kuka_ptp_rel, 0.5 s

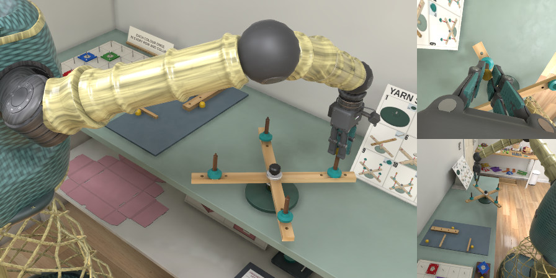R joints 128 45 24 87 -57 -59 -86, 799 -483 175, 0 0 -100, -98 -22 0, 17. Torso joints 688. Base. Camera -237 -1224 1109, 49 63 -60, 80 -60 2

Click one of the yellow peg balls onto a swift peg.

PTP_REL {A1 -3.85, A2 0.04, A3 2.43, A4 -3.86, A5 2.73, A6 -2.87, A7 -3.20}
GRIP(0.0)
SET_torso({t1 -1.1})
